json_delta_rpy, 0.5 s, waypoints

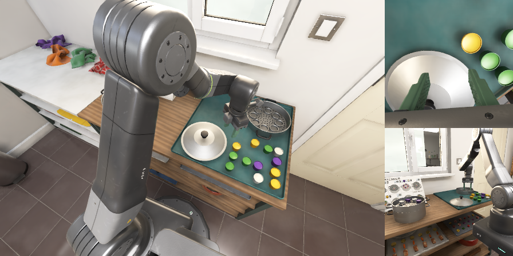R -162 -497 900, 1 0 -100, -68 73 0, 54. Base. Camera -145 -71 1446, 21 -55 -81, -93 -36 0

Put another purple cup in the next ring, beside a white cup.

{"arm": {"position": {"x": -194.3, "y": 21.8, "z": -36.2}, "rotation": {"roll": 0.0, "pitch": 0.0, "yaw": 1.0}}}
